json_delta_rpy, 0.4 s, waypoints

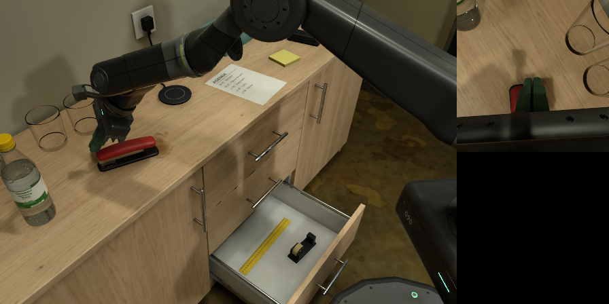R 785 -374 789, 55 -2 -83, 30 -93 22, 2. Camera 539 346 1394, -7 -74 -67, -100 10 -1

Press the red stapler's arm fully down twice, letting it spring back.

{"arm": {"position": {"x": -1.3, "y": 3.7, "z": -5.2}, "rotation": {"roll": 0.1, "pitch": 0.6, "yaw": 0.1}, "grip": 0.05}}
